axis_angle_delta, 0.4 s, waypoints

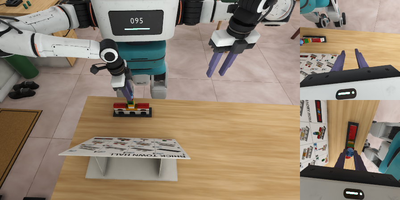R 289 -56 175, 1 16 -99, -100 6 0, 30. L 319 299 340, 0 0 -100, -10 99 0, 41. Base. Camera 706 16 741, -56 4 -83, 6 100 1

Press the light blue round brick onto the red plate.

right position: 0.0 0.0 -0.5; rotation: -0.41 0.62 0.66 0.2; gripper: 0.0
left position: 0.1 0.0 0.0; rotation: -0.25 -0.17 0.95 0.1
base: 0.0 0.0 0.0
